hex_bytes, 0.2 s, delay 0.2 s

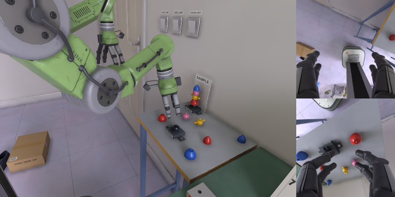R 105 349 578, 24 97 0, -5 1 100, 50, tips 18 -33 147, 18 33 146, -18 33 147, -18 -33 146. L -176 215 768, 0 100 0, 74 0 -68, 126, tips 18 74 147, 18 -74 147, -18 -74 147, -18 74 147. Base. Camera 1243, 1 46 89, 100 -2 0

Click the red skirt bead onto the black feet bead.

8448958467F48597A29AB800800800800800800800800800800800800800800800800800800000800800800800800800800800800800800800800800800
